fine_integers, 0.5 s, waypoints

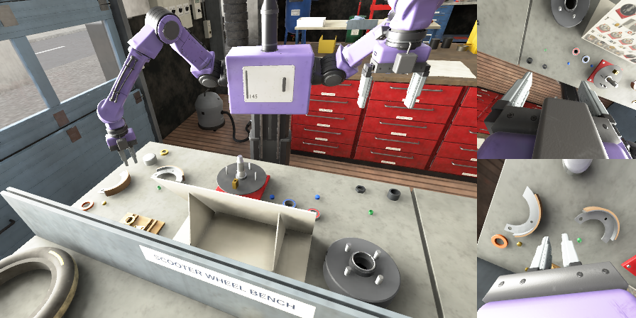R 401 -520 123, 0 1 -100, -57 82 1, 24. L 508 294 415, 0 0 -100, 0 -100 0, 94. Base. Camera 1104 50 672, -79 -16 -59, -15 99 -7
40053,-51994,12348,-9388,29937,126,2352,50778,29422,41493,31412,-5,12,9400,0,0,0

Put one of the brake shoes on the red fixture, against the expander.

39571,-57368,8495,-2439,31357,-34,2352,50784,29457,41514,31416,-9,2,9400,80,0,7
